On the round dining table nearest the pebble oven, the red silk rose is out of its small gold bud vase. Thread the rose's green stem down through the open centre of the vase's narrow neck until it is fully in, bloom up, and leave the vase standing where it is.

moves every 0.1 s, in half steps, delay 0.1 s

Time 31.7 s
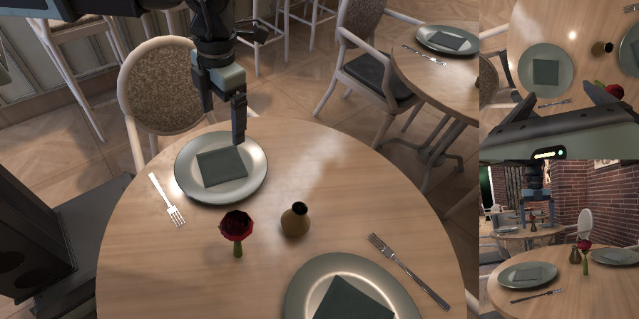C551 R490602356500600501557500418110e465535360

hold
R502500484500498500500
R506500458500494500500
R512500430500490500500
R515500412500488500500
R516500404500486500500
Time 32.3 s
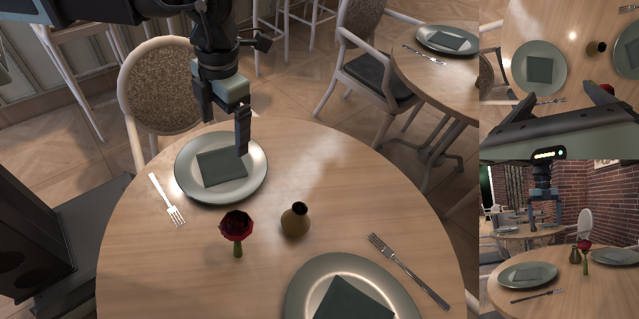C551 R491602346500600501561501420110e466535353

R515500402500484500500
R515500402497484499500
R516500399497486499500
R514500408500488500500
R513500420500488500500
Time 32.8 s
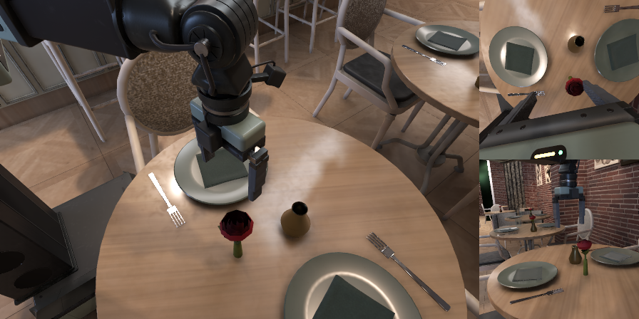C551 R495602320500600501571501429110e471535331

R510500441497492499500
R506500461497494499500
R503500479
hold
hold
